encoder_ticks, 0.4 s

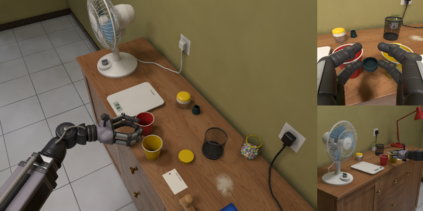R joints 49 2 5 -76 -55 172, 315 -602 101, -22 -95 -20, -97 23 0, 26, tips 19 -21 147, 18 21 147, -18 22 147, -18 -22 147. Torso joints 619. Camera -251 -362 868, 59 -35 -73, -50 -87 0
2604,2,5,1182,1421,4004,26,19,-21,147,18,21,147,-18,22,147,-18,-22,147,619

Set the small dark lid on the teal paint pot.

2604,2,5,1181,1421,4004,27,19,-21,147,18,21,147,-18,20,146,-18,-19,146,667
